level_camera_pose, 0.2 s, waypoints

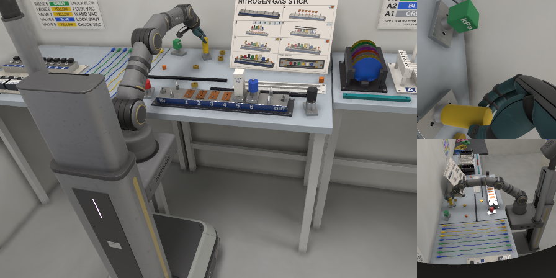R -74 571 1489, 49 87 8, -16 0 99, 24, tips 13 21 104, 18 57 105, 3 57 105. Base. Camera 1509, -6 62 79, 100 9 0
R482643622549587508484500599024t500500500i500500500m500500500 B500500500

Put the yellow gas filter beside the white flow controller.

R482641620550587508485500599009t501516496i499490498m500496499
